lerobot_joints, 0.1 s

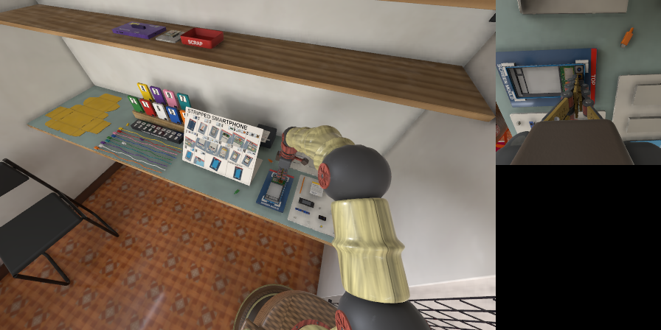R joints -33 25 33 72 1 50 -67, 579 355 836, 0 2 -100, 99 15 0, 0. Torso joints 130. Camera 35 229 1614, 53 32 -79, 52 -86 0
{"j1.pos": -32.5, "j2.pos": 25.3, "j3.pos": 32.7, "j4.pos": 71.9, "j5.pos": 1.1, "j6.pos": 49.6, "j7.pos": -66.9, "grip.pos": 0, "t1.pos": 129.5}

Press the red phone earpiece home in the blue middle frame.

{"j1.pos": -32.8, "j2.pos": 24.0, "j3.pos": 32.4, "j4.pos": 72.7, "j5.pos": 0.3, "j6.pos": 50.4, "j7.pos": -66.0, "grip.pos": 0, "t1.pos": 129.2}
